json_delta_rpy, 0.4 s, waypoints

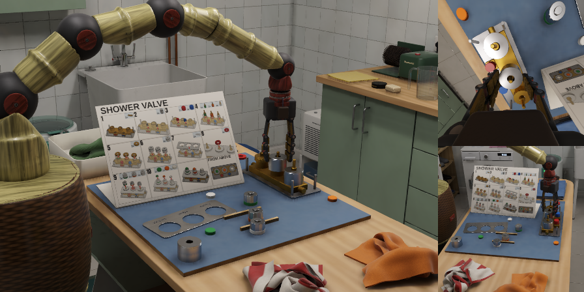R 820 53 106, 0 0 -100, -96 28 0, 56. Base. Camera -146 -1507 755, 42 85 -32, 90 -44 1

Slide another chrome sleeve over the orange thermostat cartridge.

{"arm": {"position": {"x": 0.3, "y": 0.5, "z": -10.2}, "rotation": {"roll": 0.1, "pitch": -0.1, "yaw": 0.0}, "grip": 0.35}, "base": {"forward": -0.1, "left": 0.0, "turn_left": 0.0}}
